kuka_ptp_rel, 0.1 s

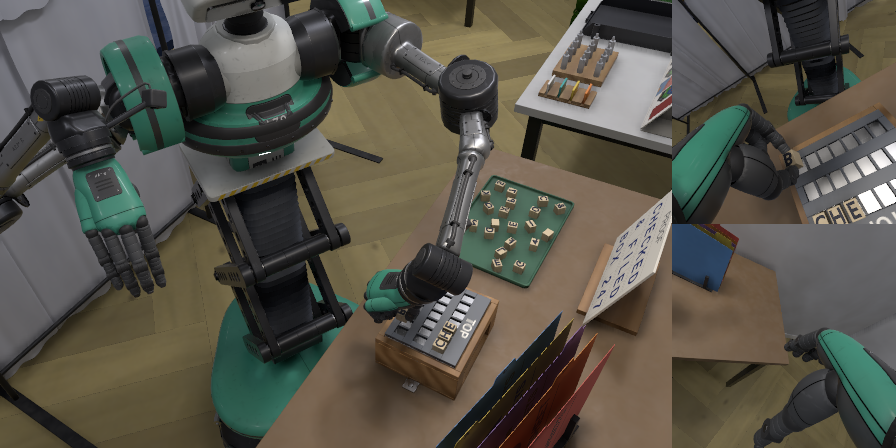R joints 23 71 24 139 80 -106 41, 352 -302 365, 0 0 -100, 100 0 0, 96, tips 15 -12 123, 21 106 124, 4 106 125, -13 107 122, -28 104 102. L joints 95 13 -103 62 124 -93 -101, 473 42 138, 2 20 -98, 86 49 12, 6, tips 16 -32 124, 16 -61 125, 7 -45 63, -10 -42 56, -22 -41 51. Torso joints 270. Base. Camera 983 -316 954, -64 31 -70, 48 88 -5

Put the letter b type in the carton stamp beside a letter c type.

R: PTP_REL {A1 -0.05, A2 -0.06, A3 0.05, A4 -0.03, A5 -0.04, A6 -0.02, A7 -0.06}
L: PTP_REL {A1 -0.20, A2 -0.05, A3 -0.02, A4 -0.16, A5 -0.14, A6 0.07, A7 -0.13}
L: GRIP(0.0)
